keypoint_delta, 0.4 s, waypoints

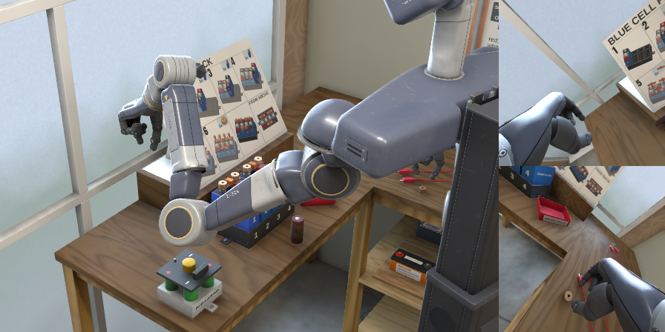R 506 1023 1644, 0 100 1, -80 0 60, 16, tips 15 25 124, 15 69 126, 7 44 75, -10 40 66, -21 39 59. L -222 761 1344, 0 100 0, 78 0 -62, 14, tips 15 -26 125, 15 -67 125, 6 -44 74, -10 -40 66, -22 -39 59. Base. Camera 1085, 1 52 85, 100 -1 0

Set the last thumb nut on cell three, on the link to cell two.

R499546499504501494498501500t500501500i499500500m500500500r500501499l499500499 L500500500504500497497500503t500500500i500500500m500500500r500500500l500500499 B500500500
